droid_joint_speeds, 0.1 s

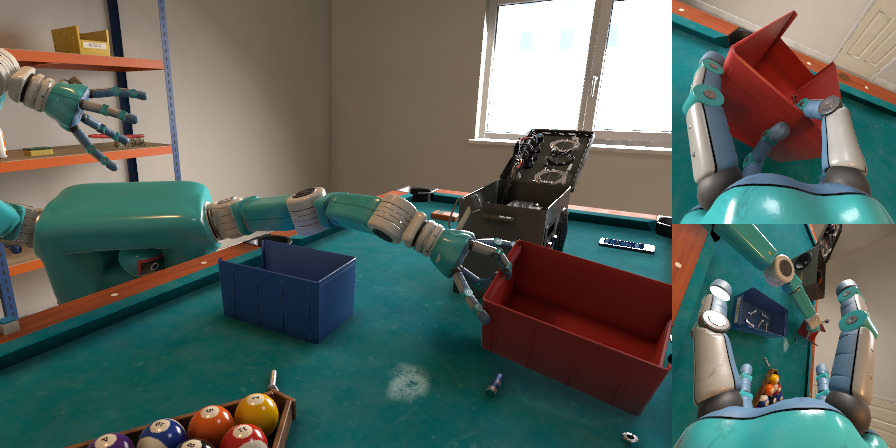R joints 128 24 -30 53 -63 83 -135, 448 116 375, -19 87 -45, 88 36 31, 126, tips 0 -73 123, 72 0 123, 0 72 123, -72 0 123. L joints 109 67 -92 26 -123 46 25, 723 737 148, 55 75 -37, 58 -2 82, 0, tips 0 11 112, 77 0 121, 0 -2 101, -86 0 116. Torso joints 140. Camera 1338 349 433, -95 17 -27, 17 99 0

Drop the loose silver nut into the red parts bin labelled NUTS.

[-0.01, 0.00, 0.00, 0.00, 0.00, 0.00, -0.01, 0.00, 0.000, 0.000, 0.000, 0.000, 0.000, 0.000, 0.000, 0.000, 0.000, 0.000, 0.000, 0.000, 0.03, -0.03, 0.02, -0.13, 0.04, 0.08, -0.05, 1.00, 0.000, 0.000, 0.000, 0.000, 0.000, 0.000, 0.000, 0.000, 0.000, 0.000, 0.000, 0.000, 0.000]
